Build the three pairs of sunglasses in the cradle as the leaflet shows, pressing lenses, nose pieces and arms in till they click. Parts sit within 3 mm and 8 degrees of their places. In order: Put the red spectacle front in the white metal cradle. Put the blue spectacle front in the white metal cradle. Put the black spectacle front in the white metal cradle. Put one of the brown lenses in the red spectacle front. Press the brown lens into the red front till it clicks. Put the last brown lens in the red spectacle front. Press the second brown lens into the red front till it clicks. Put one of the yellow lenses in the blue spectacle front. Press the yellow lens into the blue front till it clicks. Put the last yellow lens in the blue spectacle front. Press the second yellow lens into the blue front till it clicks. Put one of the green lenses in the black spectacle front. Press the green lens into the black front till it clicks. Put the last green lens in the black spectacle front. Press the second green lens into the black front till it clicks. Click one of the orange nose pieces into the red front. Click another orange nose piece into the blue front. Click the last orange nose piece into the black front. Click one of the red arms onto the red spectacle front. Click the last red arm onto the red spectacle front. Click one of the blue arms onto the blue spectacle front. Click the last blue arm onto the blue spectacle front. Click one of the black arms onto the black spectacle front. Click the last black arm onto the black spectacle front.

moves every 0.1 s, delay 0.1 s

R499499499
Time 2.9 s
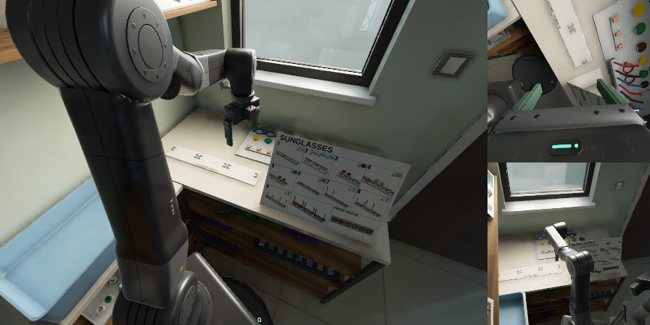C545 R502602386500600500569500572110e469511306 E454545

R499497499
R499491499e500491500
R500483499e500482501
R500476499e500478500
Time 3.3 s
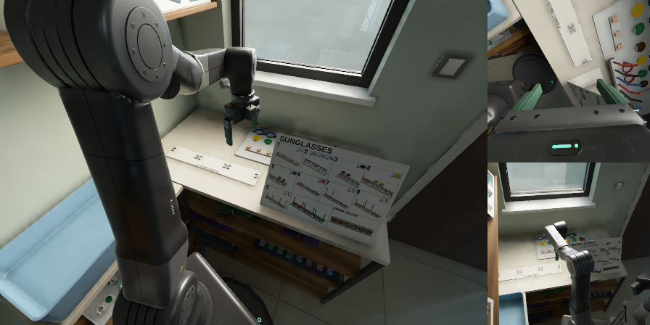C545 R502602386500600500569500572110e469513306 E454545

R499473499e500479499
R499476499e500480499
R499480499e500480501
R500480499e500480501
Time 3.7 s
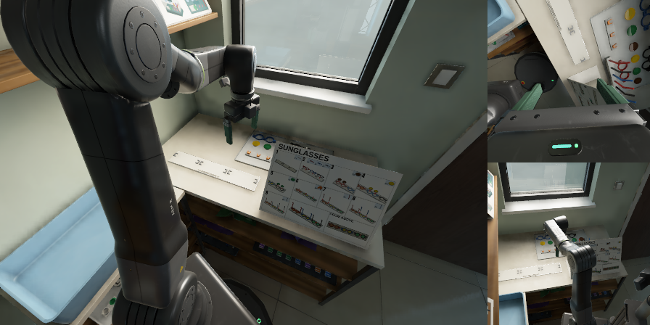C545 R502600386500600500569500572110e469512305 E454545

R500479499e500480501
R499483499e500480502
R499490499e501485503
hold
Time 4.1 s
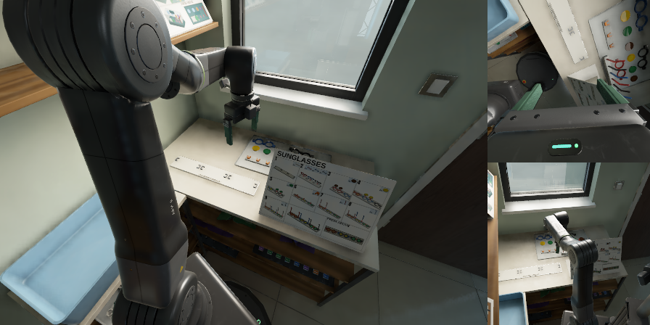C545 R502602386500600500569500572110e469512305 E454545

hold
hold
hold
hold
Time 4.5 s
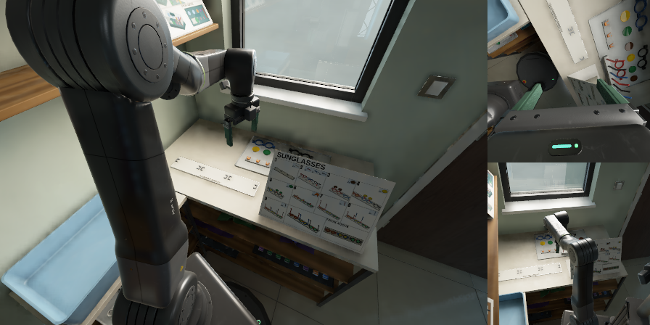C545 R502602386500600500569500572110e469511306 E454545

B500498496
B499494487
B498488474
B497483460
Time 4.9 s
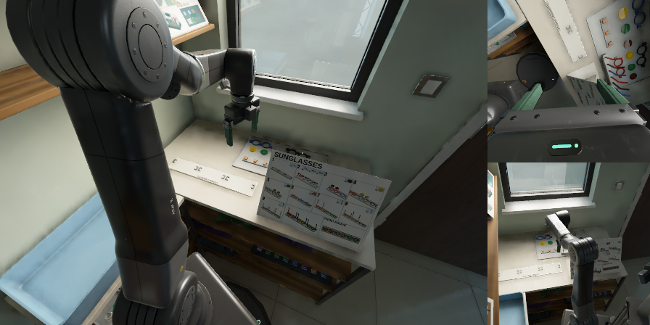C545 R502602386500600500569500572110e468511306 E454545

R501500500 B497478449
B496474440
B495470433
B494468428
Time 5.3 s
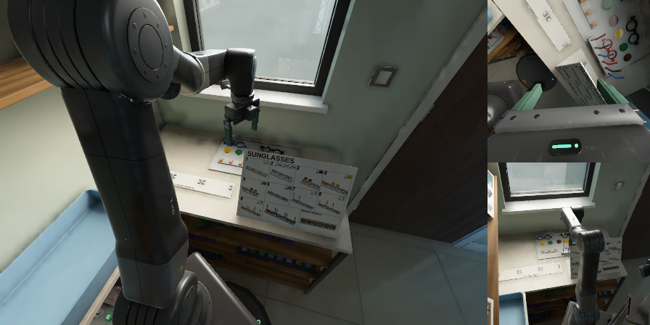C545 R502602386500600500569500572110e467512305 E454545

B493468425
B493468425
B494469429
B495471434
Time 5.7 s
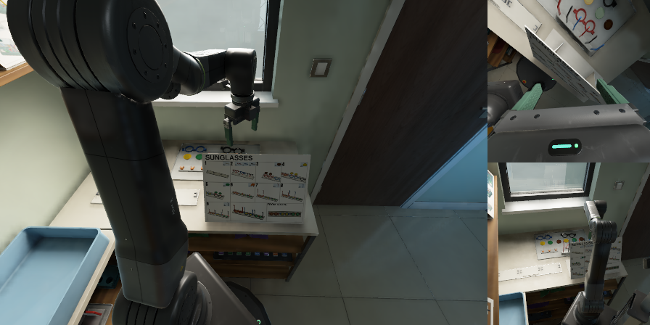C545 R502602386500600500569500572110e466512305 E454545

B496475441
B497479451
B497484463
B498489475
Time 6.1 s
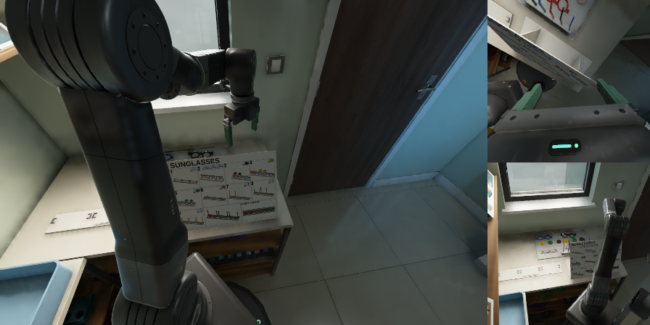C545 R502602386500600500569500572110e468511305 E454545

B499495488
hold
hold
hold
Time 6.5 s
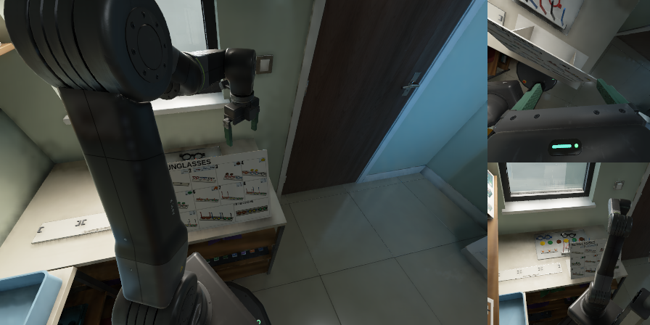C545 R502602386500600500569500572110e469511306 E454545

hold
hold
hold
R491507504500506500494
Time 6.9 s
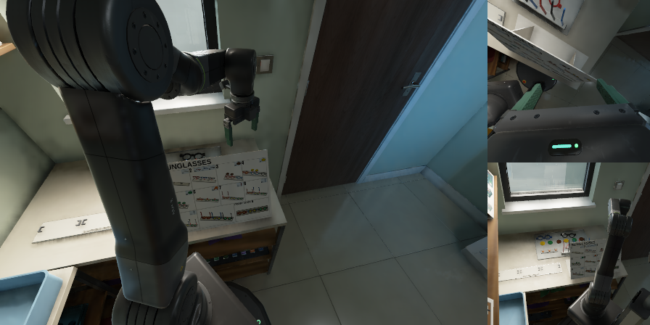C545 R502602386500600500569500572110e469511306 E454545

R481515510500513500482
R470524516500523500500
R462529520500533500470
R460532522500541500500
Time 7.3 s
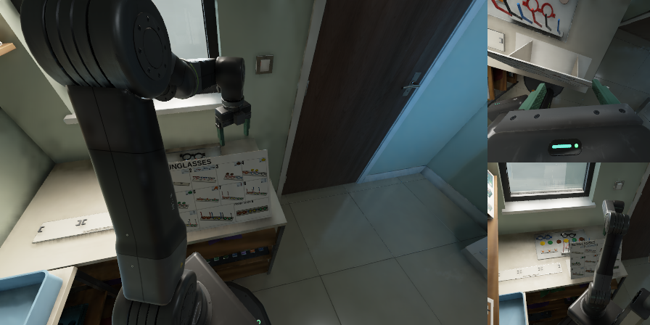C545 R491612393500600499589500545080e466514313 E454545

R461532522501545500490
R463530520501546500500
R465528518500546500490
R466527518500546500500
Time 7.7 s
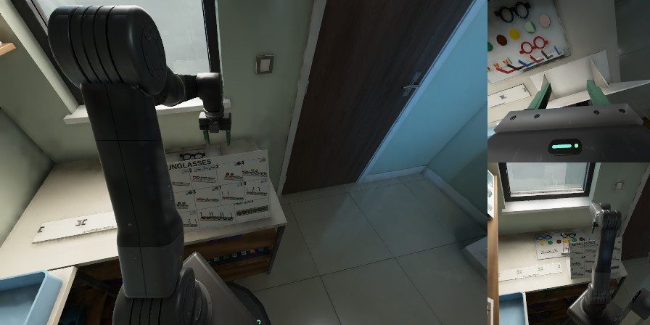C545 R475626402501600499598499478060e460520324 E454545

R467526519501546500490
R467526518501546500500
R466527518501546500490
R466528518501546500500
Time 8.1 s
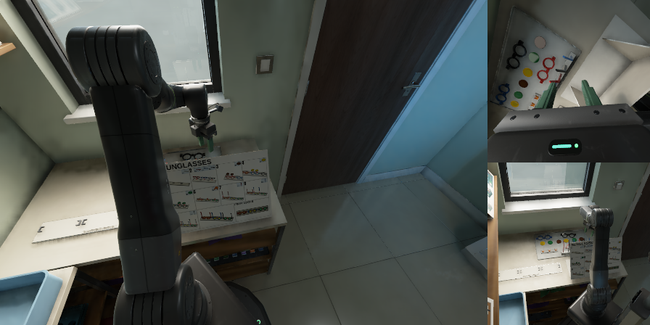C545 R462636410501600499568499427041e455525332 E454545

R465529519501546501487
R462530521501546501500
R460532522501545500488
R462534520501539500500
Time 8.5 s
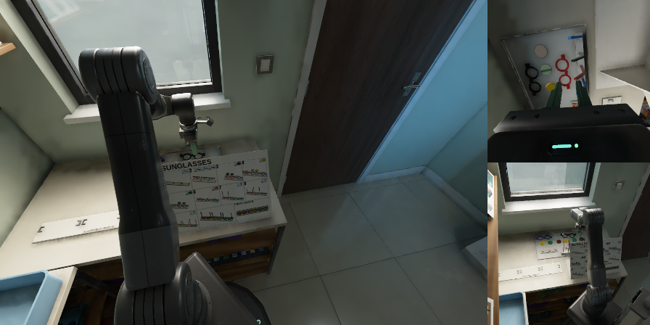C545 R444652420501600499497499400015e444538346 E454545

R468534517501531500500
R479529511501518500500
R489522505
R496511501
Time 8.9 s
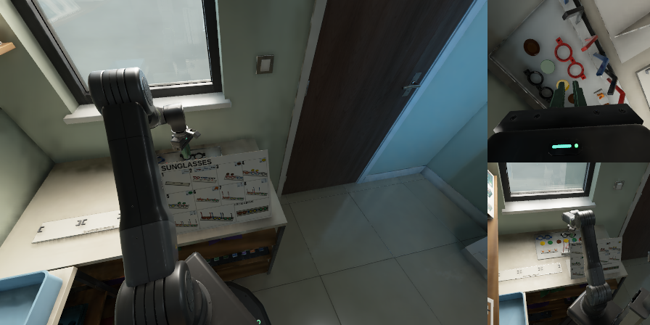C545 R434664426501600500468500405015e438547352 E454545

hold
R500499499
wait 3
R501498498
hold
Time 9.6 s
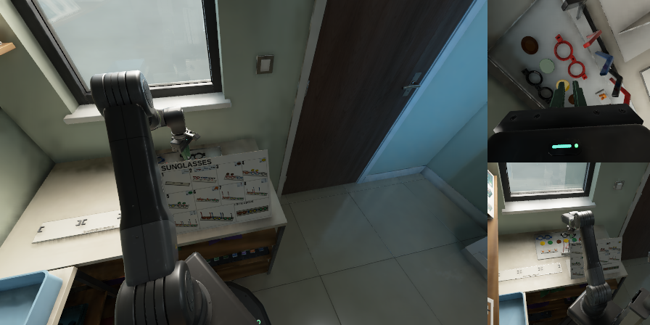C545 R433666426501600500468500405015e437549353 E454545

hold
hold
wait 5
R500509498
R500520498500500501500
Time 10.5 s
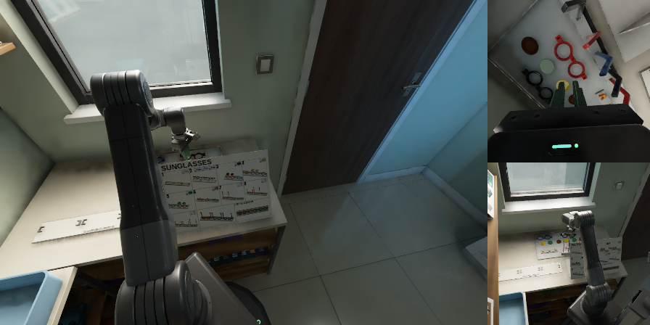C545 R433667426501600500468500405015e437550354 E454545

R500530499
R501534499
R501535498
R500532499
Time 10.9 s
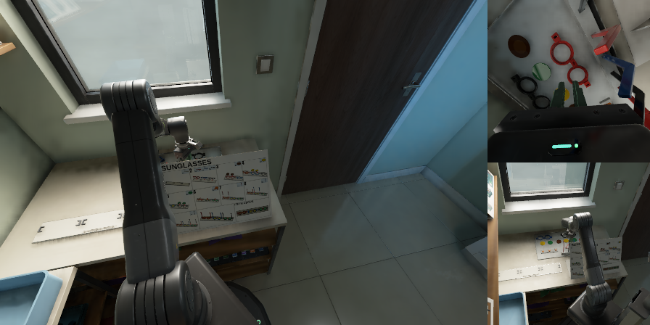C545 R434680426500600500468500405015e436556358 E454545

R500525499
R500517499
R500507499
hold
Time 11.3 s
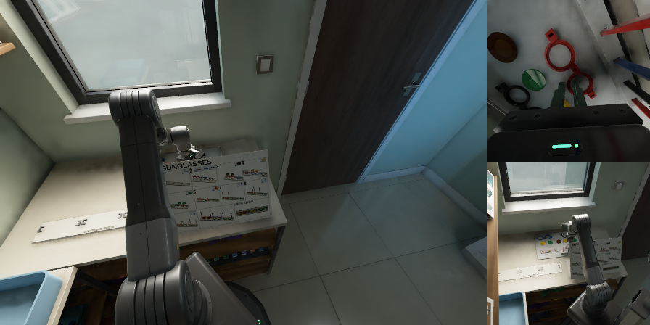C545 R434690426500600500468500405015e435563362 E454545

hold
R500499499500500500485
hold
hold
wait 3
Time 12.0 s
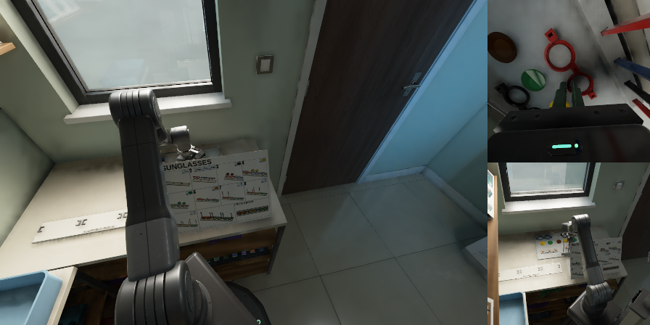C545 R434690426500600500468500405005e435563362 E454545

hold
hold
R500487499
R500472498
R497458497
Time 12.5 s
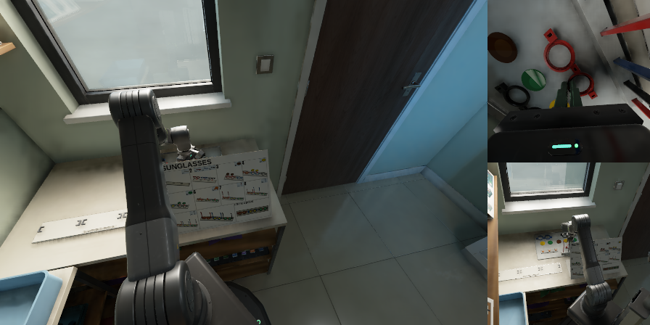C545 R434686426500600500468500405005e436560360 E454545

R493454496500499500500
R481462492500493500500
R467476486500485500500
R453491481500477499500
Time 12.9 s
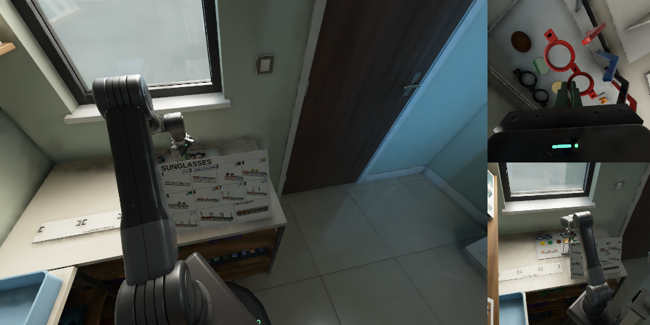C545 R430671424499600500472500404005e435551354 E454545

R446500477500472500500
R442503476499467500500
R442503476500463500500
R442504474500460501500
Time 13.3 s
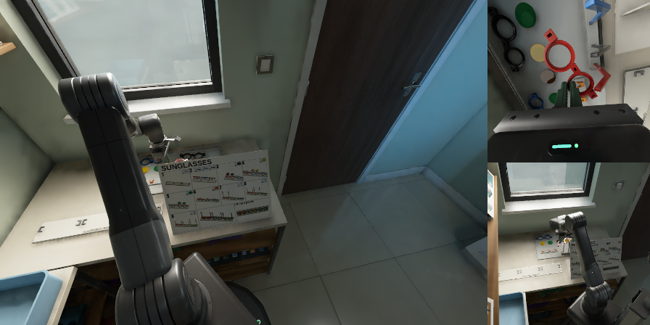C545 R407669416500600500513500401005e423549348 E454545

R443504472500457501500
R445503471500455500500
R448503469500454500500
R451503467500454501500
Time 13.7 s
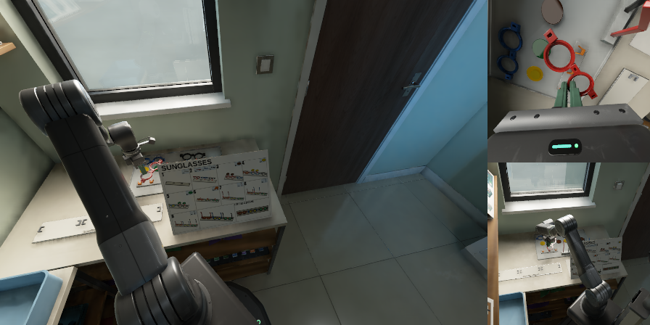C545 R382671404500600500570500429005e409550341 E454545

R453503465500454501500
R454503462500454500500
R456504460500454500500
R457504457499454500500
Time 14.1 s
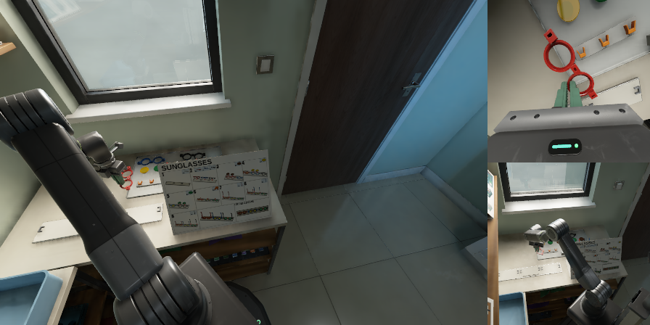C545 R361673389500600500600500491005e398551331 E454545

R459504454499455500500
R460504452500457500500
R462504450500459501500
R463503449500463501500
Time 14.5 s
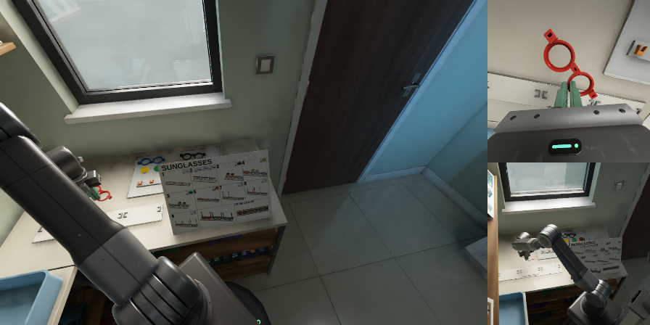C545 R343675370501600500583499556005e388552320 E454545

R464504450500466500500
R465507453499470500500
R469510458499474500500
R479513471500485501500
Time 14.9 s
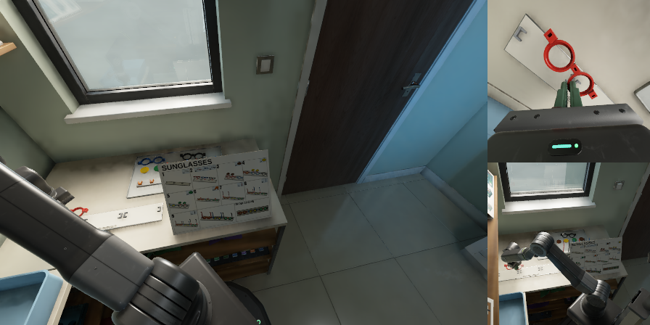C545 R325678346500600500539500592005e377556305 E454545

R489514484500495501500
R496509494
R500503498
hold
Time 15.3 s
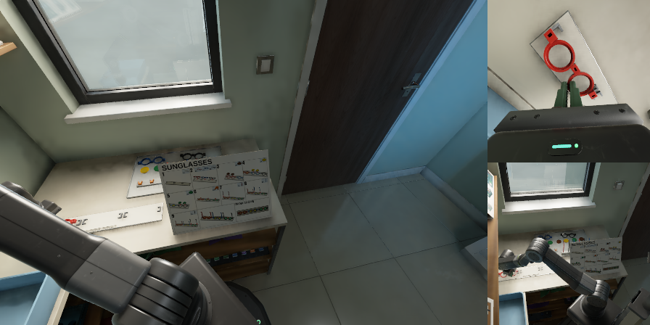C545 R320683340500600500530500595005e374559303 E454545

hold
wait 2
R502499501
R502499502
hold
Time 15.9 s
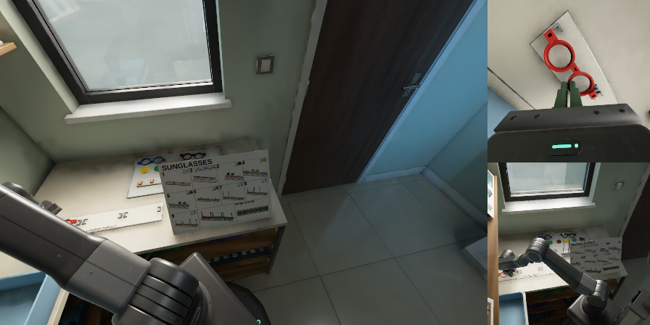C545 R320683340500600500531500595005e374559303 E454545

hold
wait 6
R500504502500501500500
R499508504500502500500
R499509503500502500500
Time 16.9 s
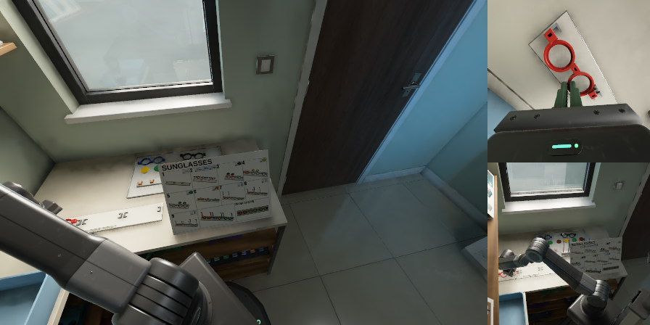C545 R320684341500600500531500595005e374560303 E454545

R500506501
R501505500
R501504500
hold
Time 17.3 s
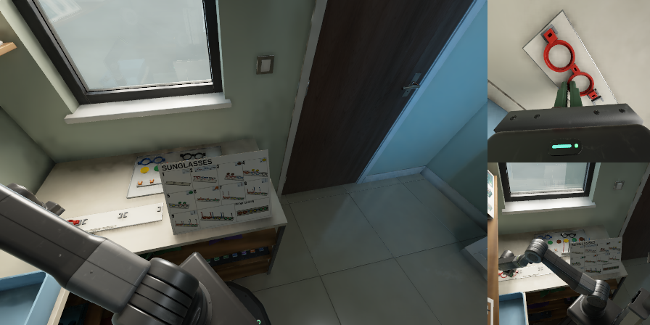C545 R320688341500600500533500594005e373563304 E454545

hold
hold
hold
R501500499
hold
hold
hold
R501500500500500500511
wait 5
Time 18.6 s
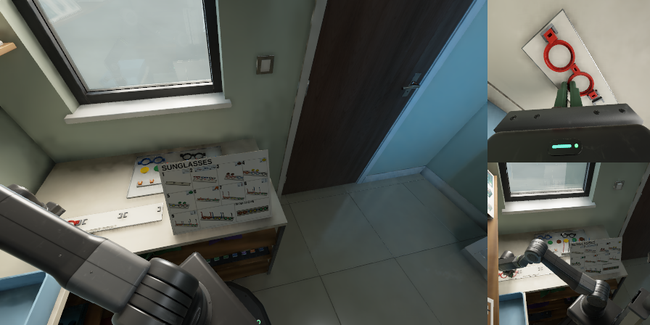C545 R320688341500600500533500594005e373563304 E454545

hold
hold
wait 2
R501487500
R502474501
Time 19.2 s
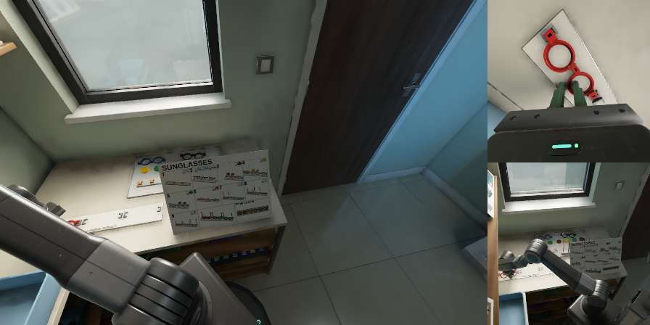C545 R320688341501600500533500594016e373563304 E454545

R506465509500501500500
R512465519500503500503
R519476534500507501500
R526489547501511501506
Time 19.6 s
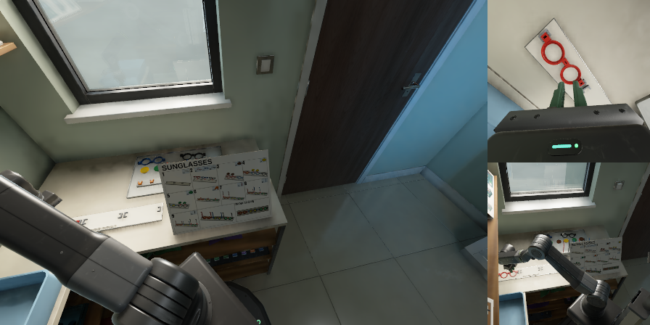C545 R323674347500600500536500593016e378555305 E454545

R530497554501514501500
R530498555501515502503
R531499555501517502500
R531499556501518501500
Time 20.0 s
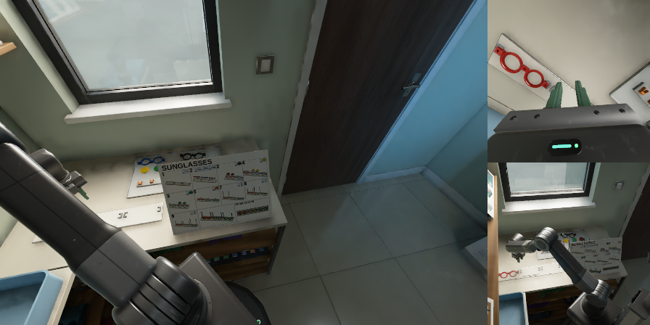C545 R335673370498600501555500583025e385554317 E454545

R531500556501519501500
R531500556502520501505
R531499556502520501500
R531499555502520501503
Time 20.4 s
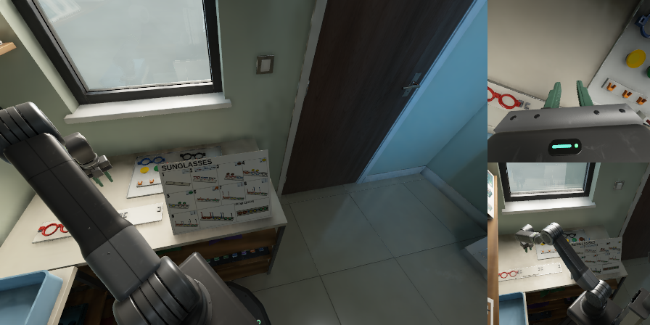C545 R350673398497600504579500561030e394559334 E454545

R531500555502519501500
R530499556502518501503
R531500556502517501500
R531500555502516501503
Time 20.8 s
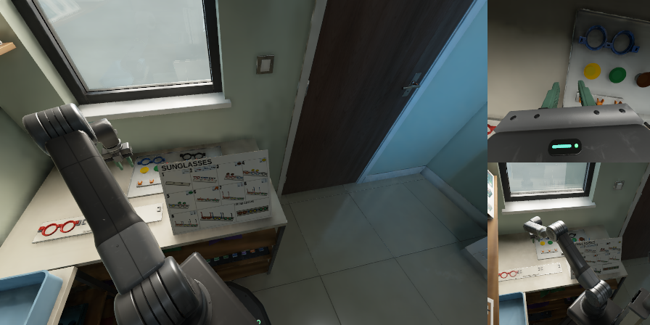C545 R362673419497600507592500539036e399565344 E454545

R529502552502514500500
R526506547502511500500
R518512532502507500500
R510514517
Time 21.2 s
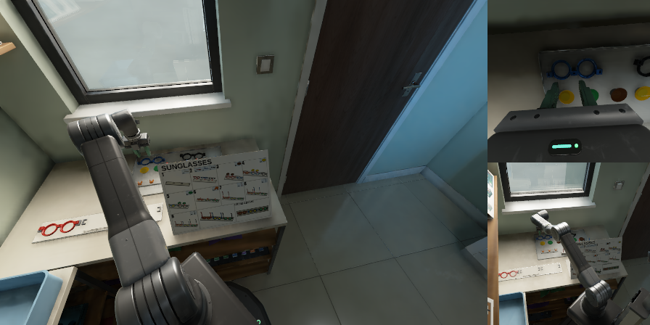C545 R374675441498600509598500521039e406578355 E454545

R504509506
hold
hold
hold
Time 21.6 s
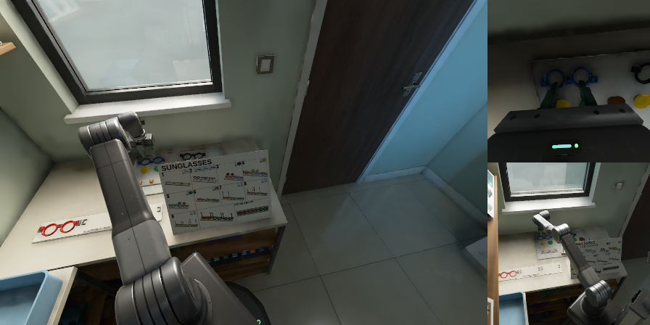C545 R375679444498599510598500520039e407584358 E454545

hold
hold
R499498498
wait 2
R500499499
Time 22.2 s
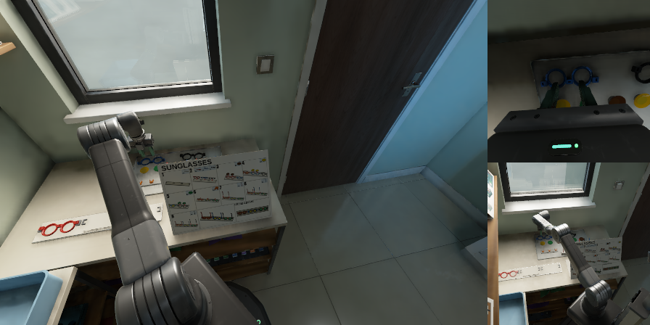C545 R375679444498599510598500520039e407584358 E454545

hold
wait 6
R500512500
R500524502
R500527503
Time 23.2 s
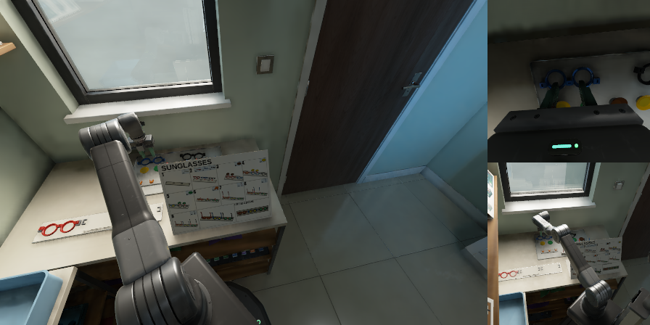C545 R375682444498599510598500520039e406585359 E454545

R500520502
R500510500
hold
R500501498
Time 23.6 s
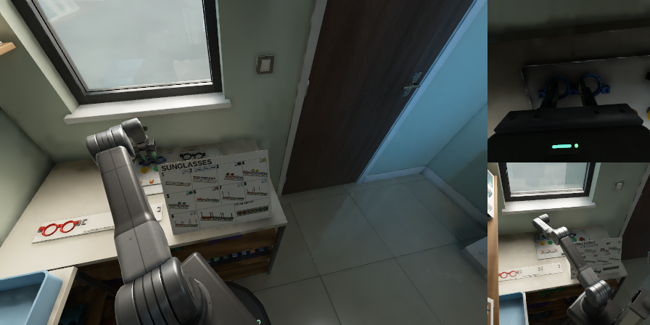C545 R375689446498599510598500520039e406593360 E454545

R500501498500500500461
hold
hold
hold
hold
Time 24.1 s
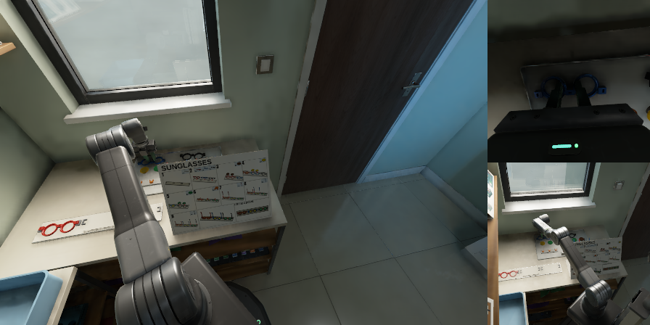C545 R375689446498599511598499520018e406593360 E454545

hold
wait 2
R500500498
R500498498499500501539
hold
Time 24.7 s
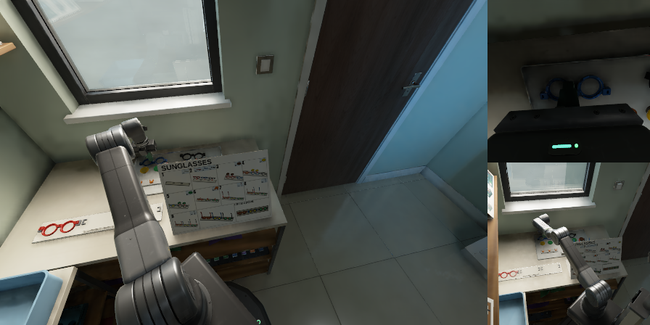C545 R375689445499599510598499520000e406593360 E454545

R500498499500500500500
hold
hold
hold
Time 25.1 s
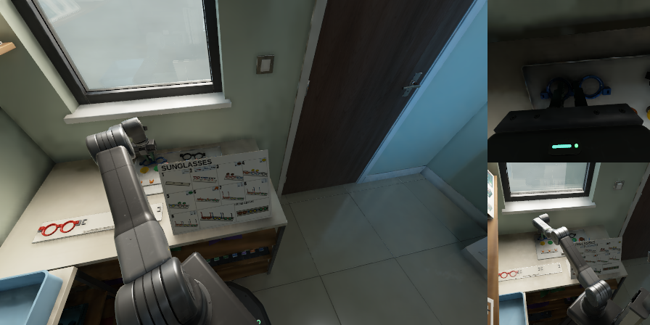C545 R375689445498600509598500520027e406593360 E454545

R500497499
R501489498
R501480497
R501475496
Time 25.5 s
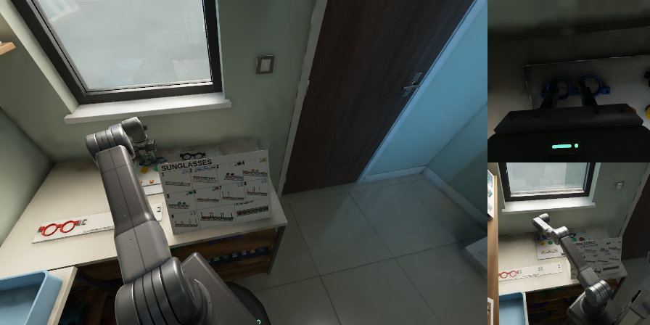C545 R375687445498600509598500520039e406591360 E454545

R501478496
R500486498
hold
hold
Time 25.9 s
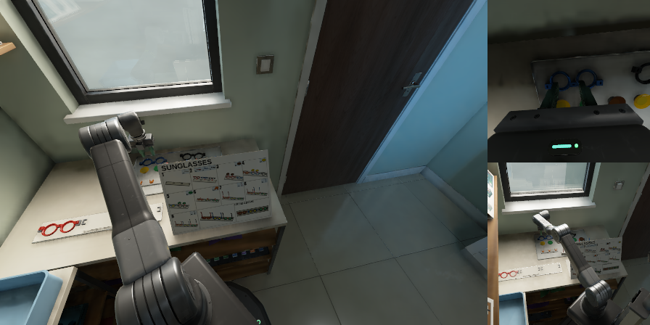C545 R375679444498600509598500520039e407585359 E454545

hold
hold
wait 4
R506511497495500499500
R511523495491501498500
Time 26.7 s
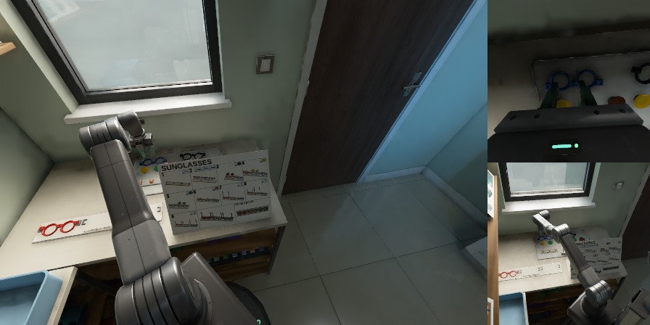C545 R376680444499600507598500520039e407587360 E454545

R509527497493501499500
R503521498497500500500
R501512498
hold
